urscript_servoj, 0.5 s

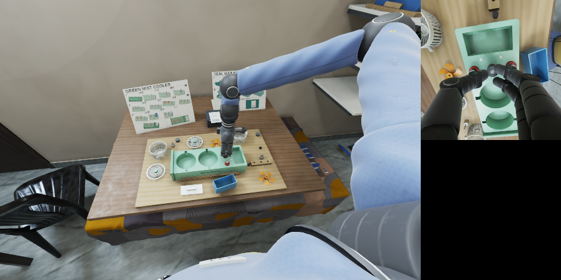R joints 104 48 -120 121 -69 -3 3, 624 -270 938, 0 -1 -100, -93 37 0, 9, tips 0 -16 177, 15 15 178, -15 15 178. Torso joints 779. Base. Head -18 47. Camera 133 -32 1595, 65 -20 -73, -30 -95 0
servoj([1.8066, 0.8302, -2.0994, 2.1197, -1.1963, -0.0486, 0.0470])
rq_move(240)
set_thumb([0.000, -0.016, 0.177])
set_index([0.015, 0.015, 0.178])
set_middle([-0.015, 0.015, 0.178])
set_torso([0.779])
set_base([0.000, 0.000, 0.0000])
set_head([-0.3073, 0.8151])

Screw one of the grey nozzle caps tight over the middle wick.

servoj([1.8417, 0.8122, -2.1490, 2.1237, -1.1568, -0.0407, -0.9151])
set_torso([0.778])
set_base([0.000, 0.000, -0.0002])
